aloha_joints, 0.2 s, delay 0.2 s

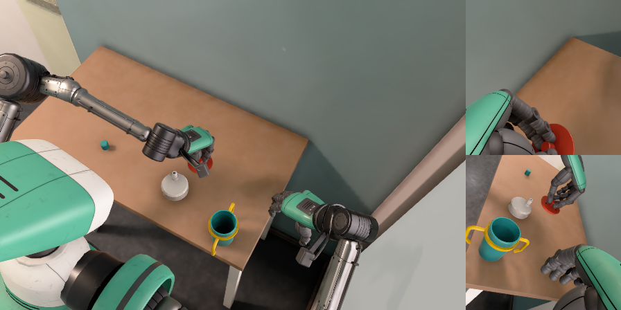R joints -23 85 69 102 124 -98 -49, 402 -398 1012, 0 0 -100, 36 93 0, 77, tips 15 1 125, 21 93 126, 4 93 125, -12 94 122, -28 95 107. L joints 138 8 -98 102 84 -77 86, 467 -125 975, 0 0 -100, -98 18 0, 6, tips 15 -35 124, 21 -55 126, 4 -57 126, -12 -50 121, -28 -51 109. Torso joints 140. Base. Camera 39 -400 1856, 47 20 -86, 48 -88 5
[2.412, 0.148, -1.703, 1.775, 1.467, -1.336, 1.494, 0.06, 0.015, -0.035, 0.124, 0.021, -0.055, 0.126, 0.004, -0.057, 0.126, -0.012, -0.050, 0.121, -0.028, -0.051, 0.109, -0.404, 1.480, 1.207, 1.787, 2.173, -1.719, -0.858, 0.81, 0.015, 0.001, 0.125, 0.021, 0.093, 0.126, 0.004, 0.093, 0.125, -0.012, 0.094, 0.122, -0.028, 0.095, 0.107, 0.140, 0.000, 0.000, 0.000]

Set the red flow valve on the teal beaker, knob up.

[2.409, -0.011, -1.592, 1.714, 1.490, -1.311, 1.397, 0.00, 0.016, -0.044, 0.122, 0.021, -0.049, 0.124, 0.004, -0.052, 0.124, -0.012, -0.049, 0.121, -0.027, -0.051, 0.109, -0.405, 1.479, 1.206, 1.788, 2.172, -1.718, -0.859, 0.81, 0.015, 0.000, 0.125, 0.021, 0.094, 0.126, 0.004, 0.093, 0.125, -0.012, 0.094, 0.122, -0.028, 0.095, 0.107, 0.141, 0.000, 0.000, 0.000]
